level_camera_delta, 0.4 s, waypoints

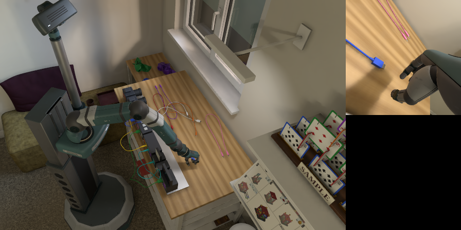R 182 1510 919, 4 98 -20, 97 1 26, 17, tips 15 24 124, 16 69 125, 6 43 74. Base. Camera 2351, 3 75 66, 100 -4 0

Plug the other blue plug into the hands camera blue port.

R501500506498496499503t500498501i500502500m500500501 B500500500
